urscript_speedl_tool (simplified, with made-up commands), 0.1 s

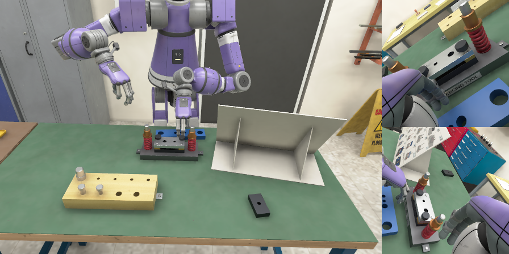R -240 439 854, -1 100 0, 76 0 -65, 41, tips 15 19 125, 24 75 126, 7 75 126, -10 40 66. L -26 599 892, 0 100 0, -7 0 100, 70, tips 15 -4 124, 24 -90 126, 6 -89 125, -10 -40 66. Base. Camera 632, 2 55 84, 100 -3 0

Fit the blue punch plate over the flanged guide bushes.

right: speedl(in_tool([0.000, 0.000, 0.000, 0.00, 0.00, 0.00]), a=5)
right: rq_move(144)
right: set_thumb([0.000, 0.000, 0.000])
right: set_index([0.000, 0.000, 0.000])
right: set_middle([0.000, 0.000, 0.000])
right: set_ring([0.000, 0.000, 0.000])
left: speedl(in_tool([0.001, 0.001, 0.045, 0.00, 0.00, 0.00]), a=5)
left: rq_move(90)
left: set_thumb([0.001, -0.019, 0.000])
left: set_index([0.000, 0.025, 0.000])
left: set_middle([0.000, 0.020, 0.000])
left: set_ring([0.000, 0.000, 0.000])
set_base([0.000, 0.000, 0.00])
